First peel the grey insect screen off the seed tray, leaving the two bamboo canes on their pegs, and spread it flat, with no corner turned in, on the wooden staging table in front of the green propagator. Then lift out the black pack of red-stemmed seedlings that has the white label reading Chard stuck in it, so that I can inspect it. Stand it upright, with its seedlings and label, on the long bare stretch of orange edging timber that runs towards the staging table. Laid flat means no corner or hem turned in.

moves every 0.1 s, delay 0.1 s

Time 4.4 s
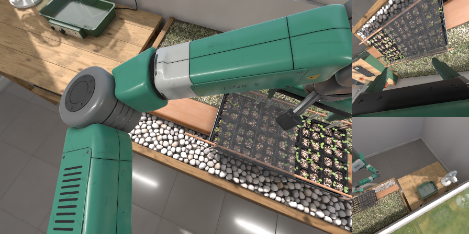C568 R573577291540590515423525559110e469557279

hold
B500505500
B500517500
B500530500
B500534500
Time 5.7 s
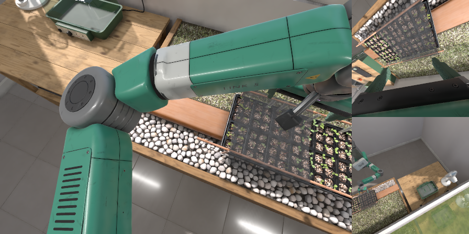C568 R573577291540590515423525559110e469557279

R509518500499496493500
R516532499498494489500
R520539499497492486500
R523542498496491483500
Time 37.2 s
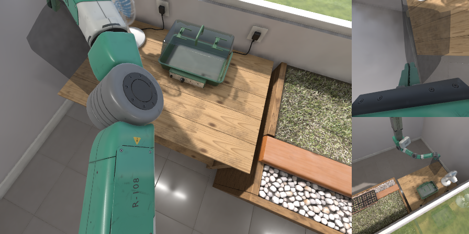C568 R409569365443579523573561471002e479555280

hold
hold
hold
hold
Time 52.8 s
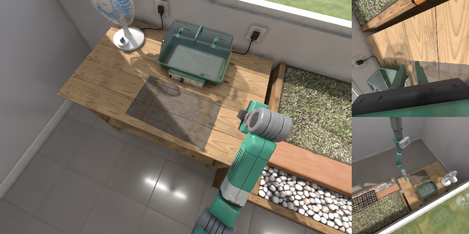C568 R571638309519586547468551420025e529628212

B500473500
B500468500
B499463500
B499458500
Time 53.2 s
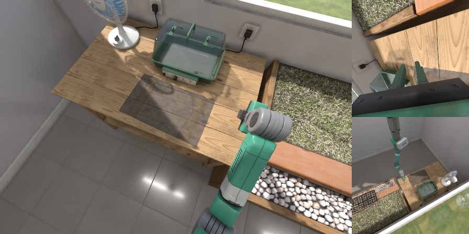C568 R571638309519586547468551420025e528628212

B500453500
B500449500
B499445500
B499442500
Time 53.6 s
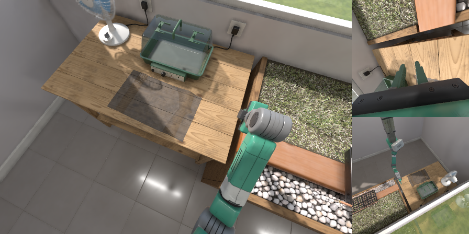C568 R571638309519586547468551420025e528628212

B500439501
B500436501
B499433500
B499429500
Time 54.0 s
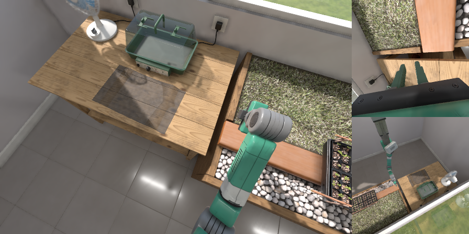C568 R571638309519586547468551420025e528628212

B499428500
B499426500
B499425500
B499424500
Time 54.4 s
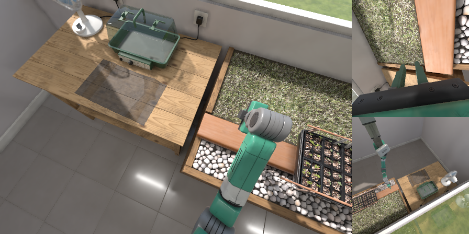C568 R571638309519586547468550420025e529628212

B499424500
B499423500
B499424500
B499424500
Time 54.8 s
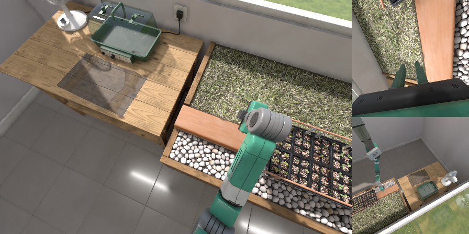C568 R571638309519586547468551420025e528628212

B499427500
B500429501
B500431501
B499433500
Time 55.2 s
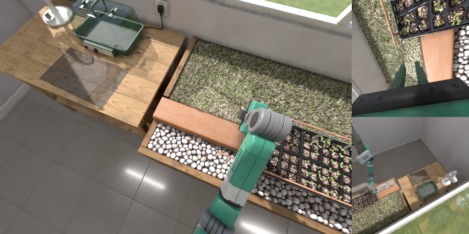C568 R571638309519586547468550420025e528628212

B499436500
B499438500
B499442500
B499446500
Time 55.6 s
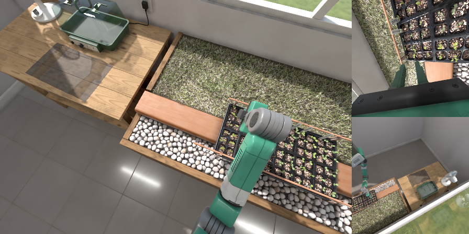C568 R571638309519586547469551420025e528628212

B499451500
B500454500
B500460500
B499465500
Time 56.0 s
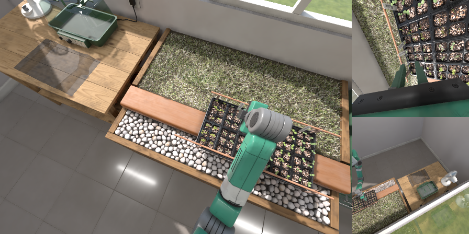C568 R571638309519586547468550420025e528628212

B499470500
B500474500
B500479500
B500485500
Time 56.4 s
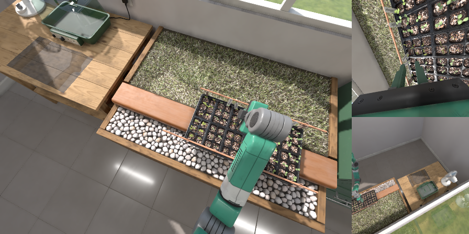C568 R571638309519586547468551420025e528628212

B500491500
hold
hold
hold
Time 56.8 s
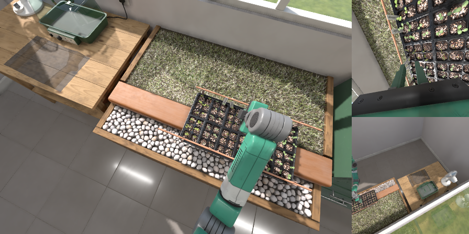C568 R571638309519586547468551420025e528628212

hold
hold
R500504504496500502485
R500508508492500503500
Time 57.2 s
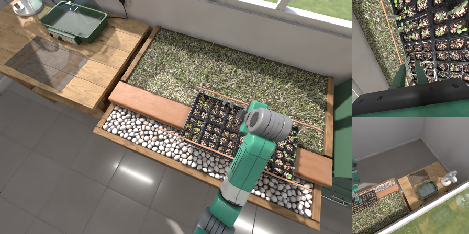C568 R571638309519586547468551420025e528628212

R500511513488500505500
R499514515485500506500
R500516516483500507500
R500515517482500507500
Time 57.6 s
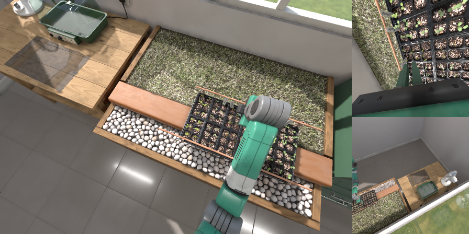C568 R571642313513593534466536413010e534621219

R500515516482500508500
R499516516483500507500
R500519514486501506500
R499523510490501504500
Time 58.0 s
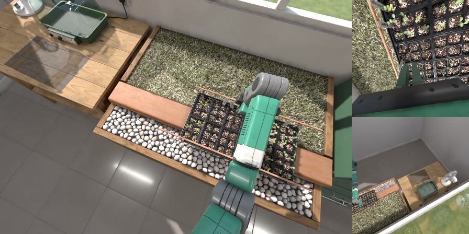C568 R571649320504599510464511408010e539609234

R500526505494500502500
R500527501
R500524500
R500519500
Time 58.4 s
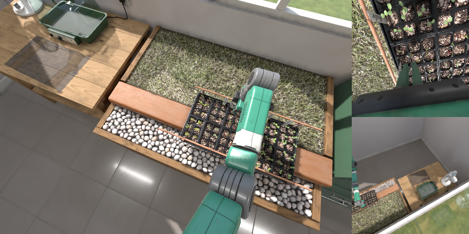C568 R570658322500600500463500407010e537603243

R500511500
hold
hold
hold
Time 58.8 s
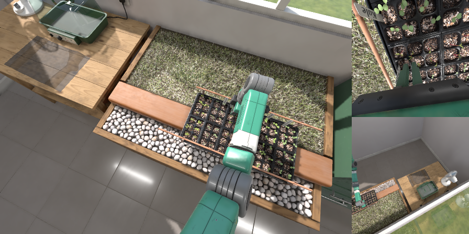C568 R570663322501600500463500407010e536604243

hold
R501502500
R501504500500500501500
R501505500
R501506500
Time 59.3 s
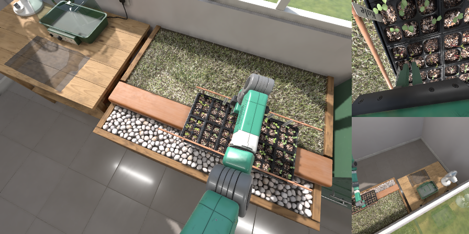C568 R571664322500600500463500407010e536604243

R500506500
R500506500
R500505500
R500505500
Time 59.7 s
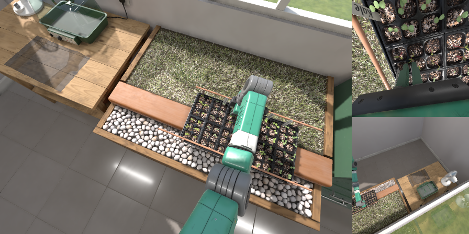C568 R571667322500600500463500407010e536603243

R500505500
R500506500
R500506500
R500500500
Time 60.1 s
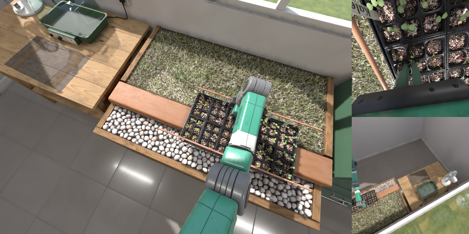C568 R571668323500600500463500407010e535604244

hold
hold
hold
hold
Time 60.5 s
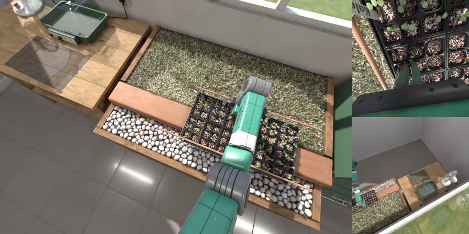C568 R571668323500600500463500407010e535604244

hold
R500500500500500500491
hold
hold
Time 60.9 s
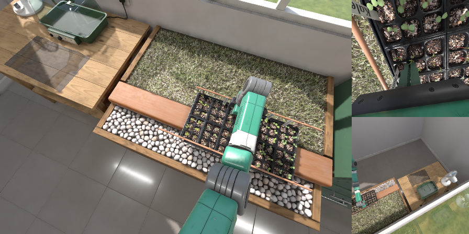C568 R571668323500600500463500407003e535604244

hold
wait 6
R500494499
R500487499
R500480499
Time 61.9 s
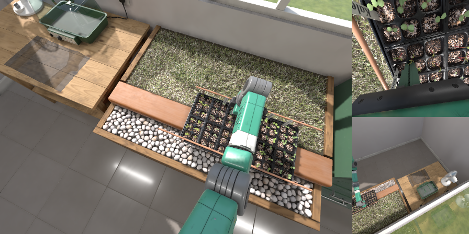C568 R571667322500600500463500407002e535604244

R499478499
R498475498
R499474498
R500471498
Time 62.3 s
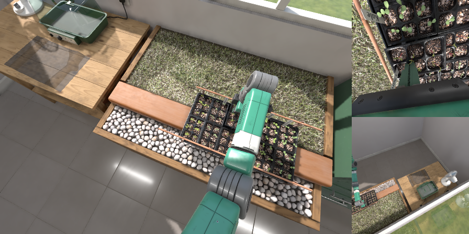C568 R570658322500600500463500407002e537604242

R500469498
R499464499
R498462499
R495461499499499500500e508489501
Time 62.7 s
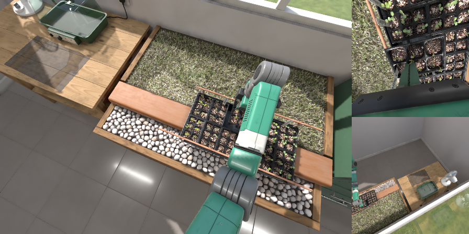C568 R570645321500600501463500407002e538603241

R490464499499497500500
R480470500500492500500
R469478502500487500500
R459490503499483500500e495506500
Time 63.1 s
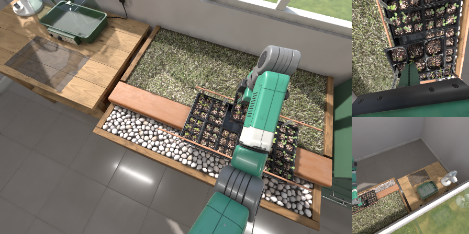C568 R565632321500600501469501405002e540600242

R454497505499481500500e497505499
R453503505499481501500e497505498
R453505505500481501500e496505499
R453505505500480501500e494505501
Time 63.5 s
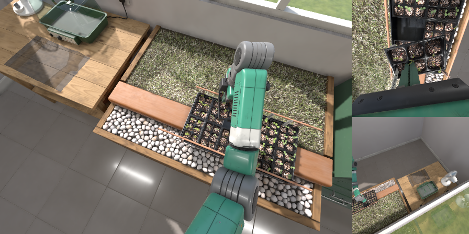C568 R547631322500600500494500400002e539602242

R453504505500480501500e496502502
R453504505500481501500e500496503
R453503505500481500500e504491505
R454504505500481500500e505487507
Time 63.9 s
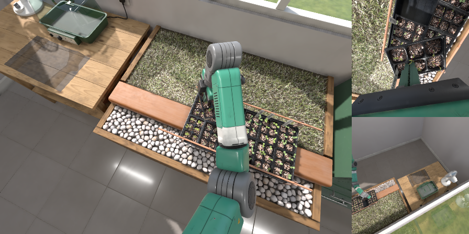C568 R529633324500600500520500402002e537603242

R453504505500480500500e505484509
R454504505500481501500e503482512
R454504505500481501500e502480514
R453504505500481501500e500478517
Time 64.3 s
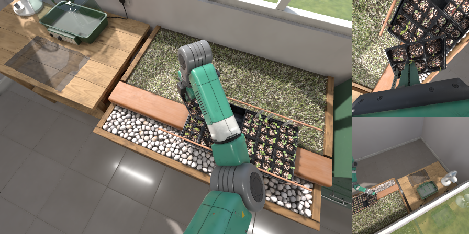C568 R510635325500600500545500411002e539597245

R453504505500481500500e494481519
R454505506500481500500e487489519
R454508507500481501500e481496519
R457512507500482501500
